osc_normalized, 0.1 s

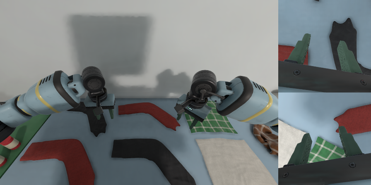R 470 -208 933, 0 0 -100, 73 68 0, 52. L 501 160 930, 0 0 -100, -6 100 0, 52. Base. Head 0 40. Camera 191 0 1337, 77 0 -64, 0 -100 0

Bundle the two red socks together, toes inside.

[0.060, 0.024, -0.055, 0.000, 0.000, 0.000, 0.05, 0.115, -0.045, -0.055, 0.000, -0.028, 0.000, 0.05, 0.000, 0.000, 0.000, 0.000, 0.000]
